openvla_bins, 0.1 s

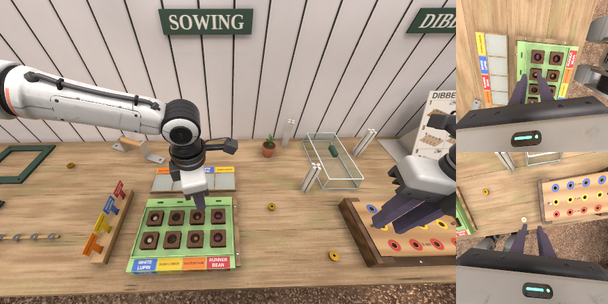R 330 146 365, 0 70 72, 96 20 -19, 27. L -77 130 486, 0 69 72, 26 70 -67, 27. Base. Head 0 46. Camera 559, 0 -70 -72

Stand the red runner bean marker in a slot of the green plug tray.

128 128 128 128 128 128 54 106 125 132 127 108 108 53 128 128 128 128 128
